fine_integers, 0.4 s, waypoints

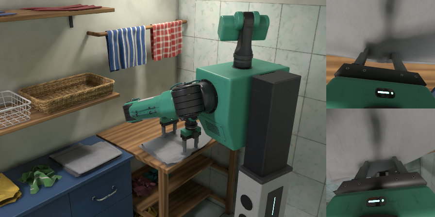R 416 -30 21, 0 0 -100, 6 -100 0, 71. L 620 -22 23, 1 -1 -100, -8 100 -1, 70. Base. Camera -819 909 894, 79 -49 -38, -53 -85 0
41621,-3038,2100,-31353,-979,38,7115,61978,-2187,2310,-1180,31326,-108,6994,0,0,0

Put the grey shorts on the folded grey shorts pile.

41658,-2957,1490,-31352,-979,20,6916,61943,-2202,1932,-1165,31325,-147,6997,8,-1,0
